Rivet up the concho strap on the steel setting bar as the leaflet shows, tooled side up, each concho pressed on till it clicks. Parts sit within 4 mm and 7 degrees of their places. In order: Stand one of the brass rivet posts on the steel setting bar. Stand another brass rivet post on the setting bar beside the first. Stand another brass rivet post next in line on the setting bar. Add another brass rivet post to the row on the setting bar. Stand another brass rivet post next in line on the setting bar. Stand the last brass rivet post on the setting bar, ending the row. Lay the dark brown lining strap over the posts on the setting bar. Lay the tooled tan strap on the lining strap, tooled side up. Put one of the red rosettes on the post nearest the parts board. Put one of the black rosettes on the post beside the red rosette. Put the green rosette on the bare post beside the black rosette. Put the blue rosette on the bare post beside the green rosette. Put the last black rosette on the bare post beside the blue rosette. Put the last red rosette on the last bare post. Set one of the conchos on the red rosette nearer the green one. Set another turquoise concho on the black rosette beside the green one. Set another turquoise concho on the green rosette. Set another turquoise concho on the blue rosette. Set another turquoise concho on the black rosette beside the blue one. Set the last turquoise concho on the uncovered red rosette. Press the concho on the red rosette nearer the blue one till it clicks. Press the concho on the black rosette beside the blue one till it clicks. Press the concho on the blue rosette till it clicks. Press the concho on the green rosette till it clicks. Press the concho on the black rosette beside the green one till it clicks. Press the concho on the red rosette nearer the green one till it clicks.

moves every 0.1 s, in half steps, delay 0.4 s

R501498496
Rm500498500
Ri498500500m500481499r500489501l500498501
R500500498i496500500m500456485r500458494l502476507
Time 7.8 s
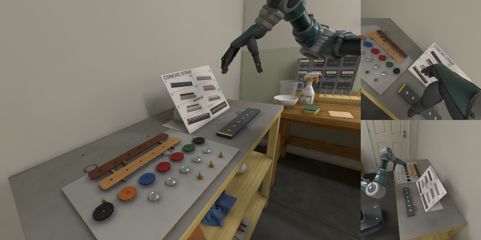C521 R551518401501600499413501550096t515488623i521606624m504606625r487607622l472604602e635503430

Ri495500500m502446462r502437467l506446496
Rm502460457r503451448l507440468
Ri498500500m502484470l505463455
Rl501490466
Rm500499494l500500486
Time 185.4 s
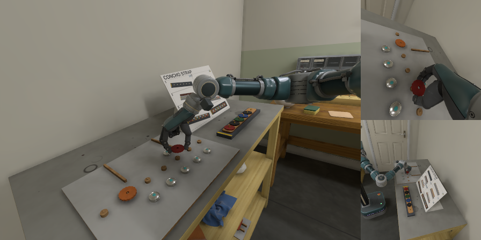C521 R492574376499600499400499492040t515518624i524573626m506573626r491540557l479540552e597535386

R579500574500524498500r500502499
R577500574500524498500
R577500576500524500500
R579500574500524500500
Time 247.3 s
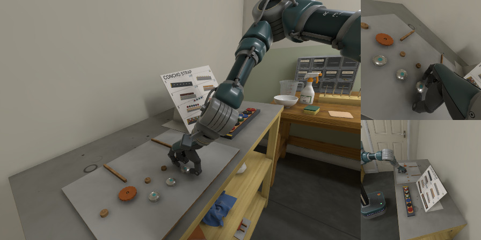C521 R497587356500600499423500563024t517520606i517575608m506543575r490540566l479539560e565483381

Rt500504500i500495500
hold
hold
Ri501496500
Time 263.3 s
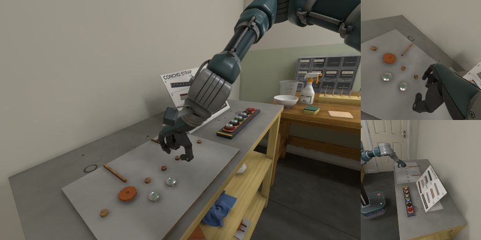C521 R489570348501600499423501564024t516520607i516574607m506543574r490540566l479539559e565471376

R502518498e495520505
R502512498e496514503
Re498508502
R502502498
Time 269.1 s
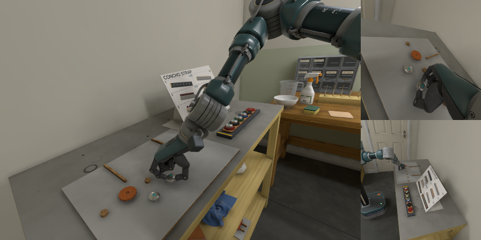C521 R487582344500600499401500517013t518527606i518566608m506544564r490542557l478540552e562480379

R572490585500514500500e603504516
R570500585500514498500
R570500585502514498500
R572500583502516500500
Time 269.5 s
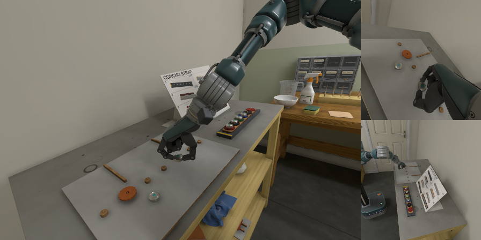C521 R494571353499600499402500520014t518527606i518566608m506545563r490543556l478541551e575473380

R572500583500516500500
R572502585500514498500
R572500587502514498500e551476477
R572500587502516498500e533464473
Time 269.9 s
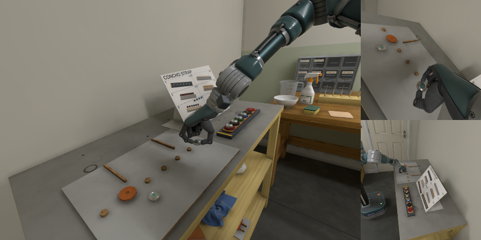C521 R510571372500600499405500530014t518527606i518566608m506545563r490543556l478541551e597474382

R572500587502516500500e514456472
R572500587502516500500t499504498e494448473
R574500587500516498500
R574500589500516498500
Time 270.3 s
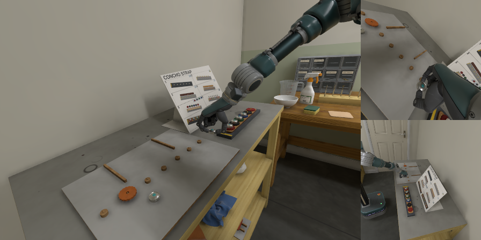C521 R525571390500600499408500540014t518527606i518566608m506545563r490543556l478541551e613474379

R572498589502516498500
R572498587502516500500
R574498585502516500500
R576500587502516500500
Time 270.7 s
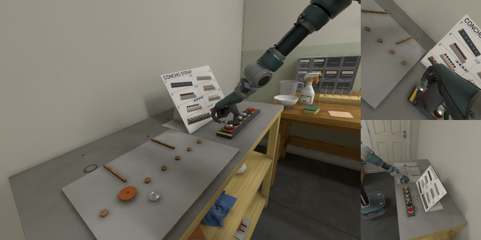C521 R541572409500600499413501550014t517527606i518566608m506545563r490543556l478541551e612463373

R574500587502514498500
R572500585500510498500
R572500585500506500500
R574502585e493558537
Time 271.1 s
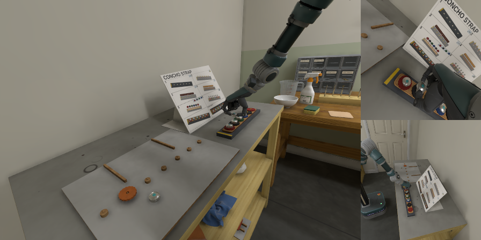C521 R556572428500600499420501559014t517527606i518566608m506545563r490543556l478541551e600457371

R572506583e499566538
R558516569e507570537
R543526551
R524530527502500500500
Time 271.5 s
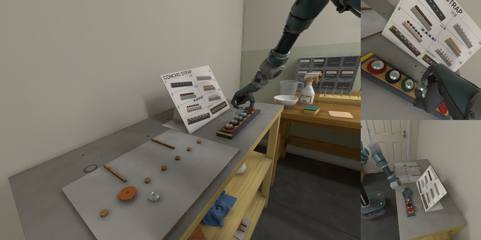C521 R571572447501600499424501564014t517527606i518566608m506545563r490543556l478541551e594462376

R509528507
R502520498
R499512496
R499506496
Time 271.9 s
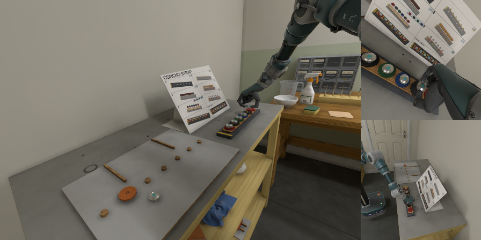C521 R582576460501600499424501564014t517527606i518566608m506545563r490543556l478541551e595475382

R501502496
R501500496
hold
hold
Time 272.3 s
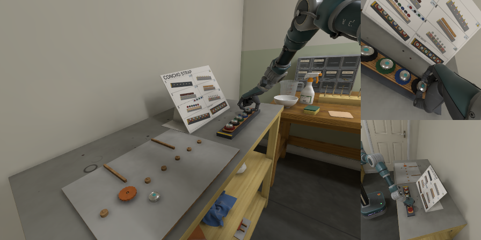C521 R583581461501600499424501564014t517527606i518566608m506545563r490543556l478541551e597479384

R496498497
R492500497
hold
R499502496
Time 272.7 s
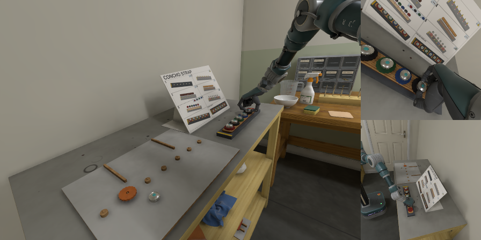C521 R583581461501600499424501565014t517527606i518566608m506545563r490543556l478541551e597480384

R501502496
R501502496
hold
hold
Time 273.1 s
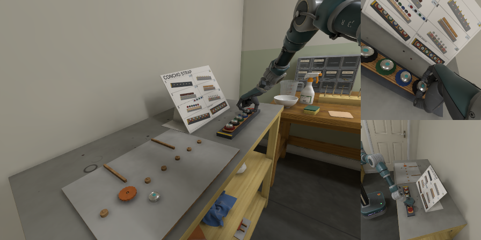C521 R582581461501600499424501564014t517527606i518566608m506545563r490543556l478541551e597480384

hold
Rt499502499i500496498
Rt500499500i500499500
Ri500501500
Rt500498500i500502500
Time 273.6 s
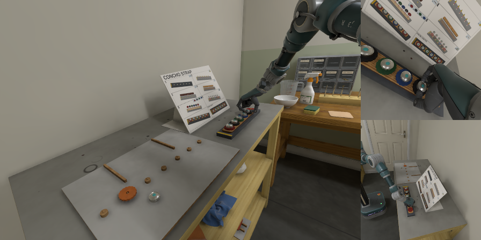C521 R582582461501600500424501565014t517527606i518566608m506545563r490543556l478541551e597480385

Rt500498500i500503500
Rt500497500i500503500
Rt499495500i499506500m500499504r500500503l500500502
Rm500499506r500499504l500499503
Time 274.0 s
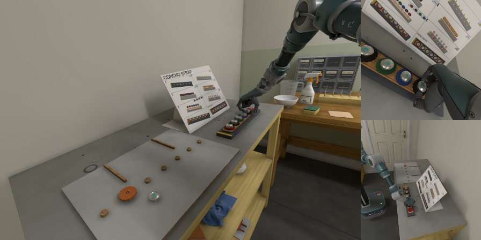C521 R582582461501600500424501565015t517526606i518567608m506545563r490543556l478541551e597480385

Rm500500506r500498507l501498506
Rm500500506
R500492498m500499505r500500503l500500503
R502482498m500499504r500500502l500500502
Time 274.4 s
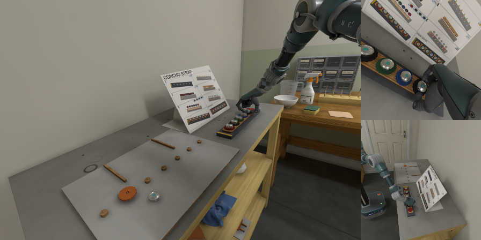C521 R582582461501600499424501565022t517521606i517573608m506544565r490542558l478541552e597480385

R501468496r500500502
R501454494
R493446479r500499501l501500501
R479446450e484440472
